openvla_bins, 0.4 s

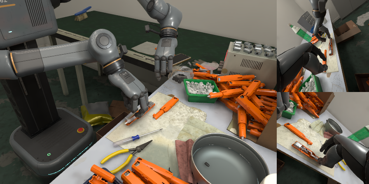R -12 54 598, -1 83 56, 80 35 -50, 22, tips 17 28 123, 25 66 124, 6 66 125, -13 40 67. L 88 -64 706, 6 88 47, 25 -47 85, 4, tips 17 -32 124, 25 -61 124, 6 -44 75, -13 -40 67. Camera 1192, 2 -82 -57

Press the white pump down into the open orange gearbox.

125 137 133 126 127 137 58 128 128 128 128 128 128 128 128 128 128 128 128 128 128 128 128 128 128 11 128 128 128 128 128 128 128 128 128 128 128 128
